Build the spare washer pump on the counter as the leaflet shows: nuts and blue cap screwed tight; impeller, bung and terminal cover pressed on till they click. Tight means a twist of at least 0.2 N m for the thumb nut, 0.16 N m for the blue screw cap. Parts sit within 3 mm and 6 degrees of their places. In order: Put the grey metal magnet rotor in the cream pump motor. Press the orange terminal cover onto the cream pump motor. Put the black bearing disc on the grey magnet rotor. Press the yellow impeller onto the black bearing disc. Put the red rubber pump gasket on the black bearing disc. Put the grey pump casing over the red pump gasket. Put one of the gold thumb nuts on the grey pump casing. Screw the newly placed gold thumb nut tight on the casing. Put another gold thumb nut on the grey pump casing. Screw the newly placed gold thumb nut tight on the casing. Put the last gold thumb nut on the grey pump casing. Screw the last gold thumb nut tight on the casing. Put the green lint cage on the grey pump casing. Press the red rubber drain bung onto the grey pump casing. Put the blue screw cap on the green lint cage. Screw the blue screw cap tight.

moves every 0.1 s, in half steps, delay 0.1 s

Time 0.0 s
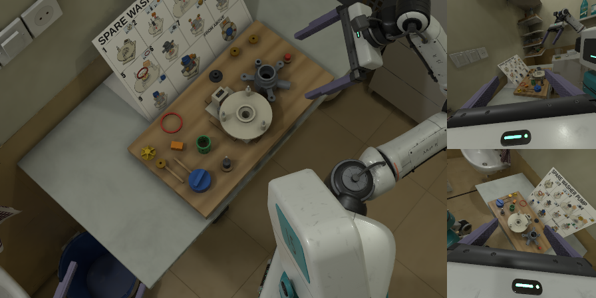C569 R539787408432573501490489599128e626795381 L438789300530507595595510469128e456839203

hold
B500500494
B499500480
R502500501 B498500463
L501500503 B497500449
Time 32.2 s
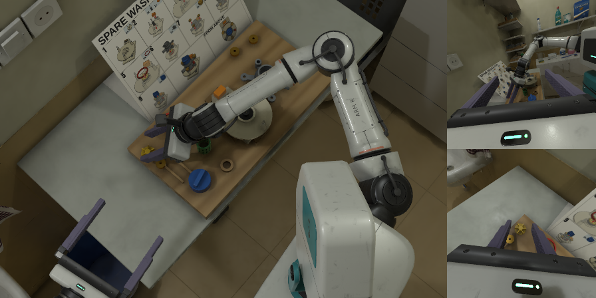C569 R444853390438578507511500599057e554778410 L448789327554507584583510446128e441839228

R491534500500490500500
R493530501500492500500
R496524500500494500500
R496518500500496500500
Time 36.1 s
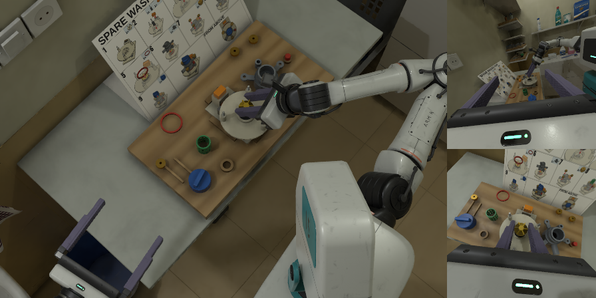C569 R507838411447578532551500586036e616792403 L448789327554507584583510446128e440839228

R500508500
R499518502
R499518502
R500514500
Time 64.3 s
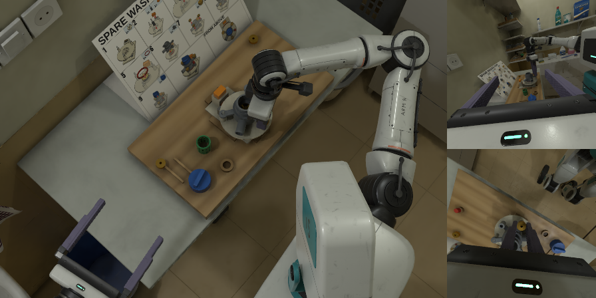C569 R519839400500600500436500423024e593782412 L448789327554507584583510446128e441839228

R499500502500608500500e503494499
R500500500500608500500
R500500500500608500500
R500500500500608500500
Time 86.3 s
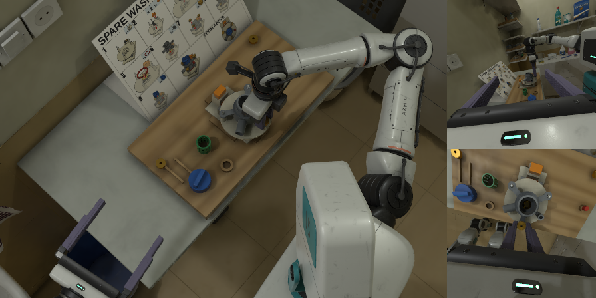C569 R519839400500600500581500559024e593779411 L448789327554507584583510446128e440839228

R499498502500606500500
R499498502500606500500
R499498502500608500500
R499498502500608500500e501490498
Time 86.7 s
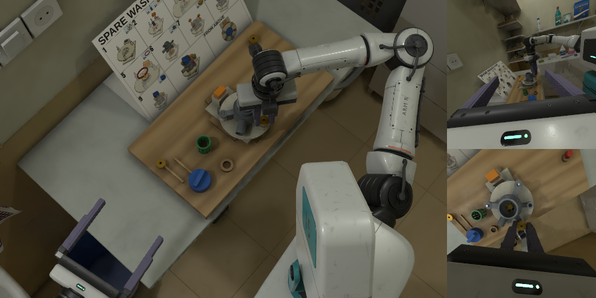C569 R519839400500600500598500483025e593779411 L448789327554507584583510446128e440839228

R500498500500608500500
R498498499500608500500
R500498500500600500500
R500500500500564500500
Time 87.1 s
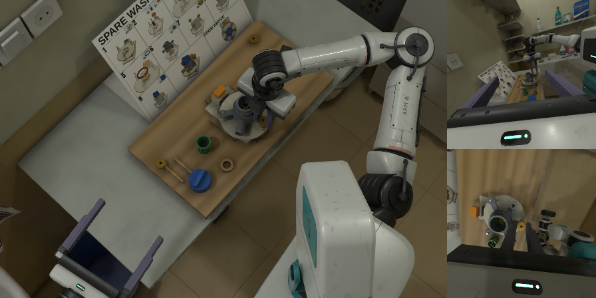C569 R519839400500600500566500425025e593777411 L448789327554507584583510446128e441839228

R499500502500524500500
hold
hold
R499500502500502500510
R499500502500502500507
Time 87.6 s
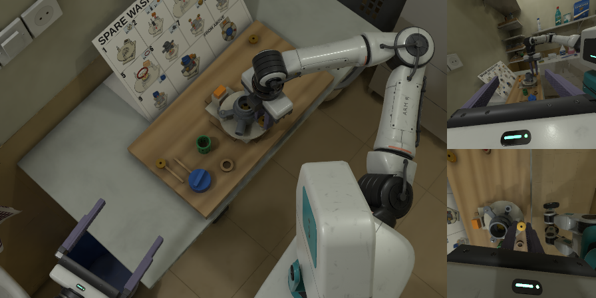C569 R519839400500600500558500418024e593777411 L448789327554507584583510446128e441839228

hold
R500500500
hold
hold
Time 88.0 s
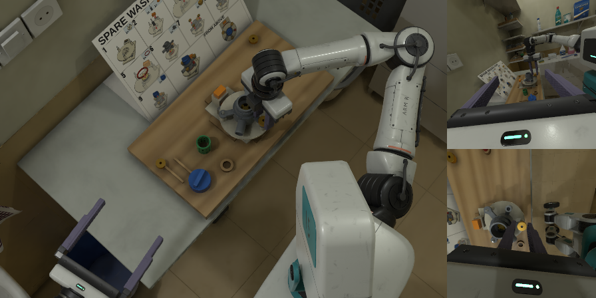C569 R519839400500600500557500418031e593777411 L448789327554507584583510446128e441839228

hold
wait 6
R501478503500490500500
R500454509500478500500e500482496
R497444530500456500500e498478495
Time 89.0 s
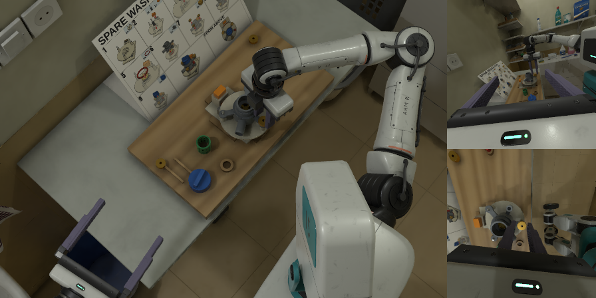C569 R519834401500600500564500423031e593776410 L448789327554507584583510446128e441839228

R497446556500436500500
R496472575500420500500
R495498583502412501513
R496516582502408501500
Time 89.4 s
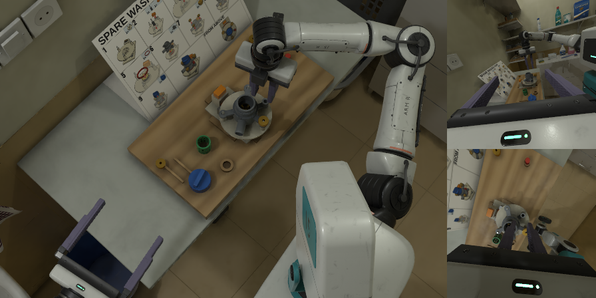C569 R519827416499600499595500470031e592775410 L448789327554507584583510446128e441839228

R495524577503408499500
R495530573503408499500
R494532570502408501500e488506503
R495532568502408501500
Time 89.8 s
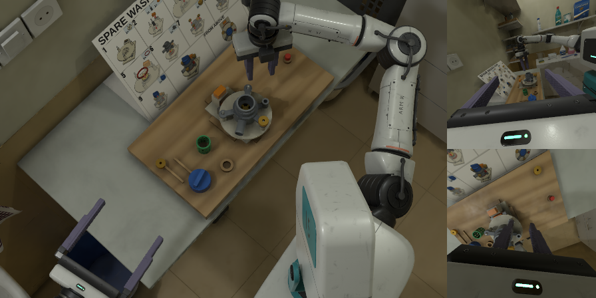C569 R518834434500600499588500547044e589778412 L448789327554507584583510446128e440839228

R495532568502408501500
R497536569502408501500
R496536571502408501500
R494536574501408503500
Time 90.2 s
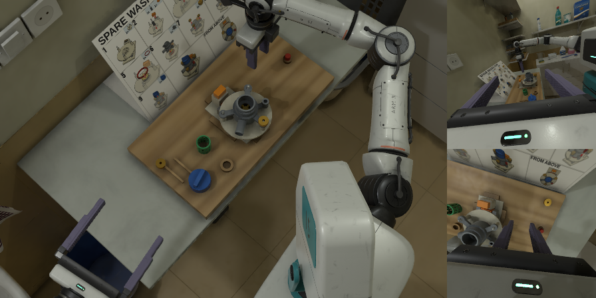C569 R517841448500600499545501589044e583780413 L448789327554508584583510446128e440839228

R495538579502410501500
R495540579504416502500e450508504
R494540576504428502500
R496530562502448501500
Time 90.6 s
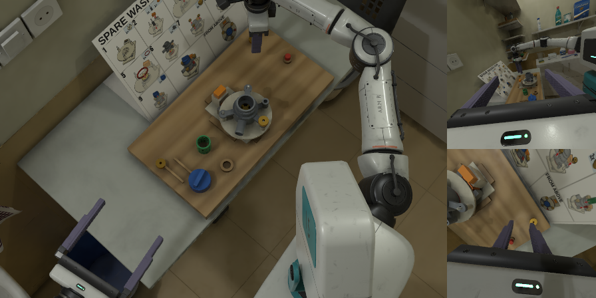C569 R517850466500600499479501598044e572783414 L448789327554508584583510446128e440839228

R497522545502466501500
R497512525
R498504508503496499500
hold
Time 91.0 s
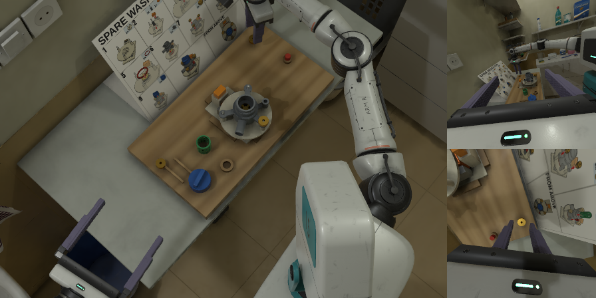C569 R516852471500600499469500595044e565785413 L448789327554508584583510446128e440839228

hold
R499514502
R500528500
R500532500
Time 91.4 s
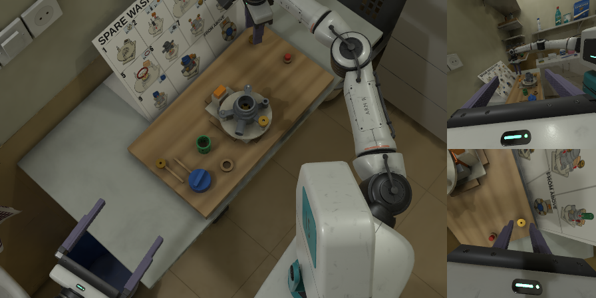C569 R516856471500600500468500595044e565787414 L448789327554507584583510446128e440839228

R500526500
R500522500
R500516500
R500508500
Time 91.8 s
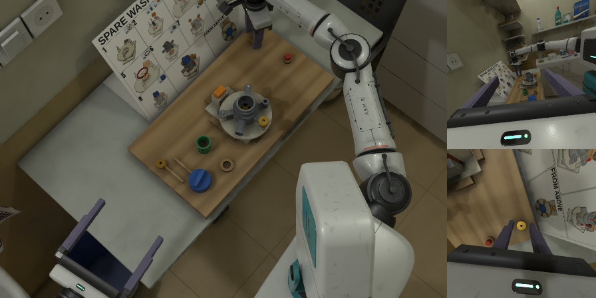C569 R516860471500600500468500595044e565789414 L448789327554507584583510446128e440839228

hold
hold
R500500500502500501460
R500500500502500501460
R500500500500502500460
